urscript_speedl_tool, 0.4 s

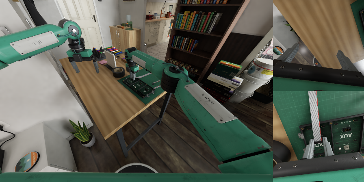R -32 452 641, 2 100 2, 65 0 -76, 25. L -294 289 481, 0 100 0, 100 0 -1, 110. Camera 484, 0 69 73, 100 0 0

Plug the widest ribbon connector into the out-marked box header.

speedl(in_tool([0.000, 0.001, 0.015, 0.00, 0.00, 0.00]), a=5) # right
rq_move(255) # right
speedl(in_tool([0.000, 0.000, 0.000, 0.00, 0.00, 0.00]), a=5) # left
rq_move(0) # left
